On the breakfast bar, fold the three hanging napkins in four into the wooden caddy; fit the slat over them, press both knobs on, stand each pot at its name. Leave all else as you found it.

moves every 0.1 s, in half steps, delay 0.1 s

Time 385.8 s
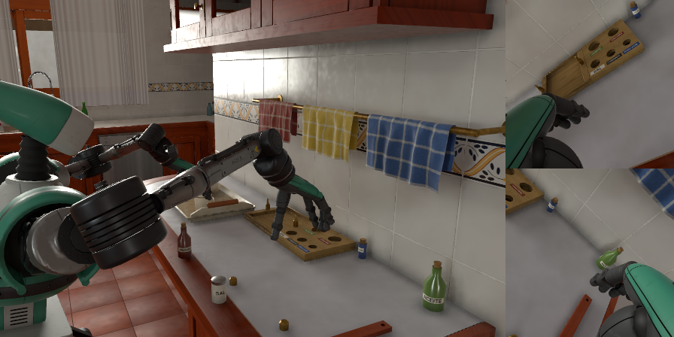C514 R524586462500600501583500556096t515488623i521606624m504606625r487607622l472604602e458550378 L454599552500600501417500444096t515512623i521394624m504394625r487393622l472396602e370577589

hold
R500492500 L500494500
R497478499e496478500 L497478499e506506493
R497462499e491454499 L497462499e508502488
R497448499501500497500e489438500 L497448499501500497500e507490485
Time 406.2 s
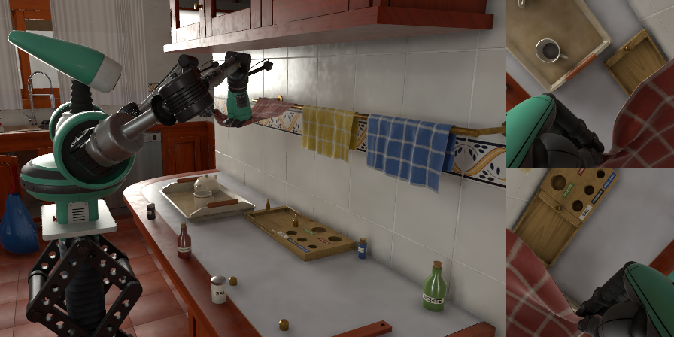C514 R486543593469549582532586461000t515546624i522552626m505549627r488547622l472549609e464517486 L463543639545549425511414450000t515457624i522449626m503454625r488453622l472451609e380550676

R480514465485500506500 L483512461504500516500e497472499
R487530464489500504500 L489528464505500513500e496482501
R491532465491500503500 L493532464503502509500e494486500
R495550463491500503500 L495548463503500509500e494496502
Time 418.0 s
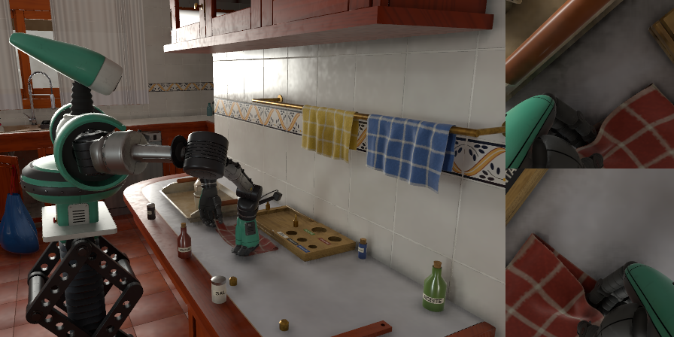C514 R492643574466564569528577442008t515536624i522560625m503558625r488561622l472563610e474551487 L469643622533564431528423442010t515465624i521440625m504441625r487440622l471436610e383576671

Rt500499500m501511501 Lt500501501i500499501
R499504498 L500500500t500498500
Rm501510502l500501500 Li500502500
Rm501510503
Rm500511503
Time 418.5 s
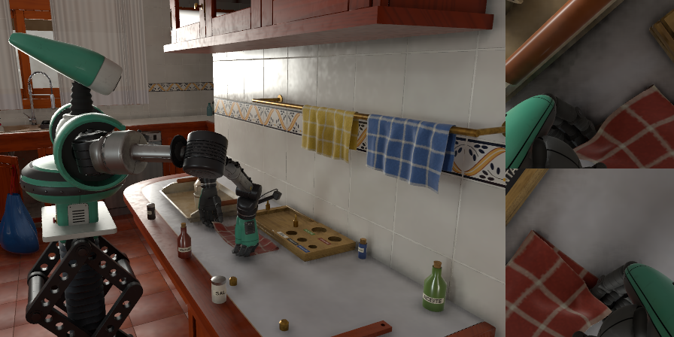C514 R492643574467564569528576442020t515528625i521565625m505562623r488565622l473567609e474551487 L469643622533564431528423442021t515471624i521435625m504435626r488435622l472432609e383576671

Rm500512504
Rm500512504
Rm500512504
Rm500513504
hold
Rm499513503
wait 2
R503508490 L500500504
R506506483m499514503r500501500l500501500 L494500513t500501500i500499500m500499500r500499500
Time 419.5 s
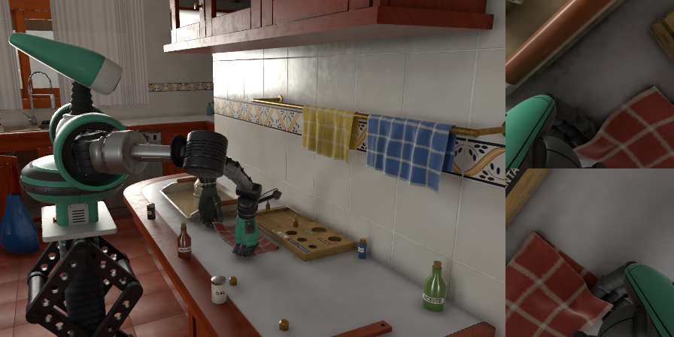C514 R492642575467564569529576442021t515528625i521565625m504564625r488565622l473567609e474551487 L469643622533564431528423442021t515471624i521435625m504435626r488435622l472432609e383576671

R512506468 L486498526
R516504456t500498500i500502500m500517503r500503500l500503500 L481496535t500503500i500497500m500497500r500497500l500497500
R517500449i500503500m500517502 L477492541
R515494449t500498500 L475488541i500497500r500497500
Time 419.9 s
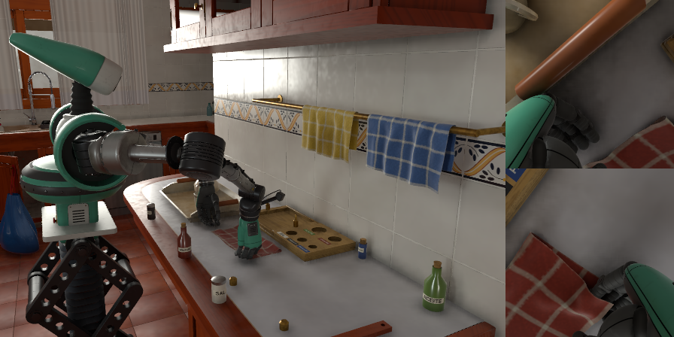C514 R495642568467564569529576442023t515528625i521566625m504567626r488567622l473569609e472551482 L466642627533564431528423442025t515473624i521434625m504433626r488433622l472431609e379576673

R514486456t500496500i500503500m500517501r500503500l500503500 L476480539t500503500i500496500m500497500r500497500l500497500
R510478464t500497500m500513501 L480472533
R508470476t500495500i500504500m500510500r500504500l500504500 L486466526t500504500i499494500m500496500r500496500l500496500
R509464484t500496500i500504500m500499499r500504500l500504500 L491464521500500500500i499496499r500498500l500498500e485478510
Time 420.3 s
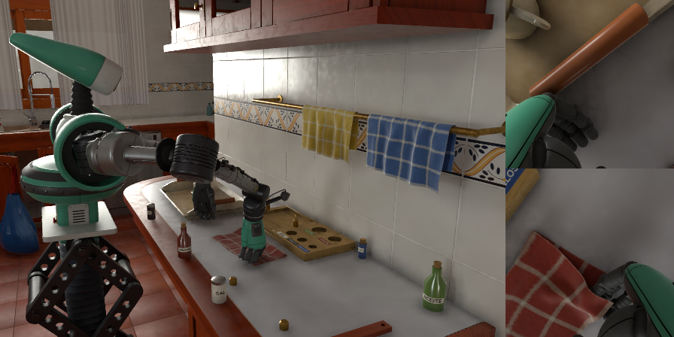C514 R498638560467564569528576442037t515524625i521570625m504584627r488570622l473572609e469551475 L462638634533564431528423442032t515476624i521430625m504430626r488430622l472428609e373573676

R506460487t500495500i500505500m500493499r500504500l500505500 L493460515t500505500i499493499m500495499r500496500l500496500e488476509
R505454490t500495500i500505500m500493499r500505500l500505500 L493454511t500503500i500497500r500498500
R504448492 L495448508t500505500i501497500m500495499r500495500l500495500
R504448494t500497500i500503500r500503500l500503500 L497448503m500497500
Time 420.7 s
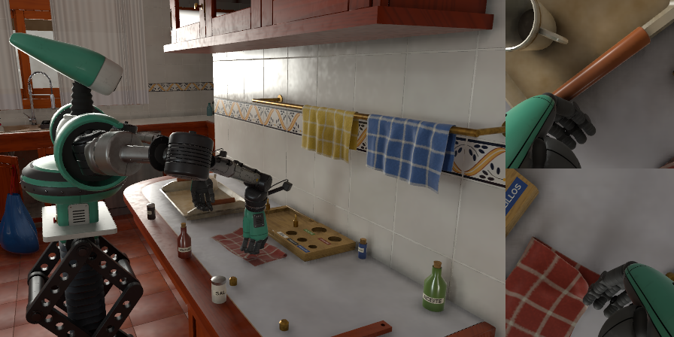C514 R499629557467564569529576442043t515518625i521576625m504578626r488576622l473578610e467549471 L460629637534564431528423442042t515480624i520423625m504425625r488426622l472423609e370569678

R501458497 L499458503t500503500i500499500l500497500
R500472500 L498472501
R500486500 L500486500
hold
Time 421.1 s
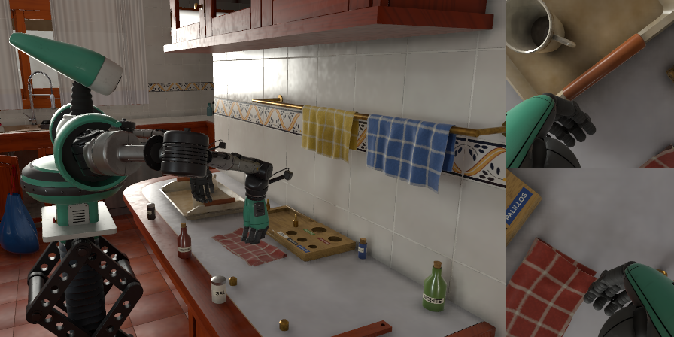C514 R499621557467564569529576442046t515516625i521578625m504578626r488578622l472580610e465547468 L460621638534564431528423442046t515484624i521422625m504422625r488422622l472420609e369566678

hold
R501498497 L503496497504504500500
R502494495 L506490493510508503500t500501500r500499500
R505486490 L510482488517514506500
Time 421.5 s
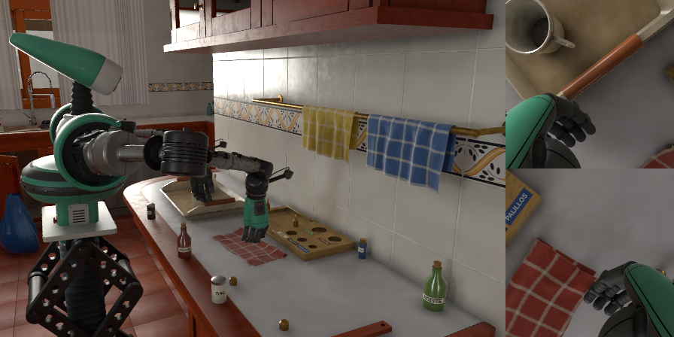C514 R499621556466564569529576442046t515516625i521578625m504578626r488578622l472580610e465547468 L460621637532566432528425440047t515484624i521422625m504422625r488422622l472420609e369566678

R506482487 L514474480524518508500m500499500l500499500
R507480485 L517472477529522508500
R509478484 L519472476529524508500i500499500r500499500
R509478484 L517474477526524507500
